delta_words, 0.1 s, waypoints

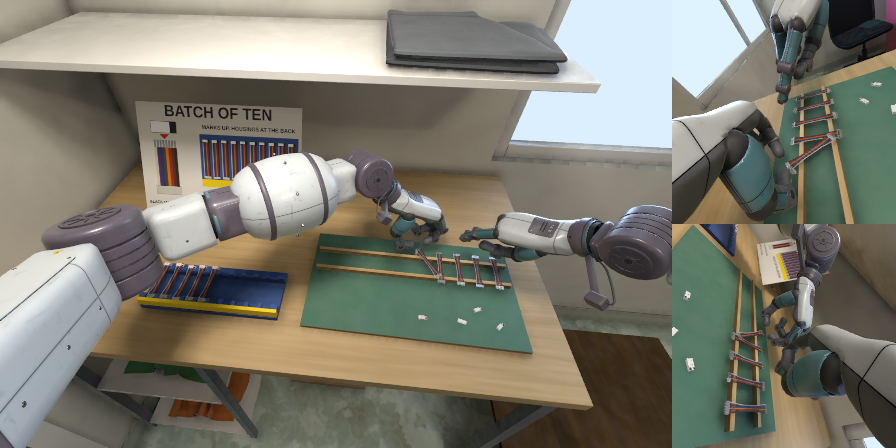R 359 542 451, 10 90 42, -80 -17 57, 0, tips 44 96 117, 40 136 150, 8 49 80. L 197 598 512, 9 99 -7, -96 7 -26, 9, tips 24 -37 133, 26 -79 136, 9 -54 93. Base. Head 0 46. Camera 631, 0 72 70, 100 0 0

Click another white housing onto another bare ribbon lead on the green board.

R near 1 tipaway 0t500501501i500500500m500500500 L right 6 down 8 near 2 tipnear 15 ccw 9 tipright 4 open 1t500501501i500500500m500500500 B500500500 E501500
